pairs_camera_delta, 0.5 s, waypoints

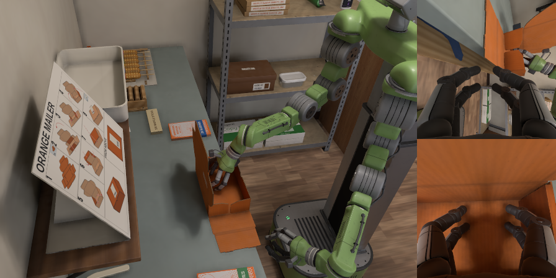R 8 163 1461, -54 70 47, -21 -66 73, 69, tips 19 -43 147, 18 42 147, -18 43 146, -18 -41 147. L 224 361 1279, -70 -11 71, -8 -97 -24, 21, tips 19 18 147, 18 -19 147, -18 -19 146, -18 19 147. Base. Camera 1889, 3 -75 -66

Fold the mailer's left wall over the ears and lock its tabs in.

R: position x=+0 y=+7 z=+8 rotation rx=+1.3 ry=+0.2 rz=+0.3 grip=+1 thumb thumb_x=+0 thumb_y=+0 thumb_z=+0 index index_x=+0 index_y=+0 index_z=+0 middle middle_x=+0 middle_y=+0 middle_z=+0 ring ring_x=+0 ring_y=-13 ring_z=+1 | L: position x=-22 y=+32 z=+26 rotation rx=-0.1 ry=-1.7 rz=-0.7 grip=-1 thumb thumb_x=+0 thumb_y=+0 thumb_z=+0 index index_x=+0 index_y=+0 index_z=+0 middle middle_x=+0 middle_y=+0 middle_z=+0 ring ring_x=+0 ring_y=+0 ring_z=+0 | base forward=+0 left=+0 turn_left=+0.0
